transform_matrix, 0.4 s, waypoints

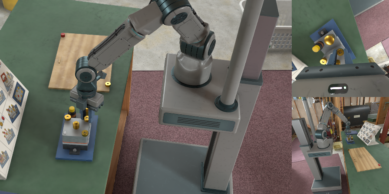R 428 292 104, 0 1 -100, -93 37 1, 22. Base. Camera 194 1416 1286, 2 -73 -68, -99 -10 8
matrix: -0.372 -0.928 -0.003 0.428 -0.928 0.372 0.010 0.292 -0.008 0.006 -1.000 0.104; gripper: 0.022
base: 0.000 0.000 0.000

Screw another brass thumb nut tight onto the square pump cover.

matrix: -0.475 -0.880 -0.002 0.428 -0.880 0.475 0.010 0.292 -0.008 0.006 -1.000 0.104; gripper: 0.011
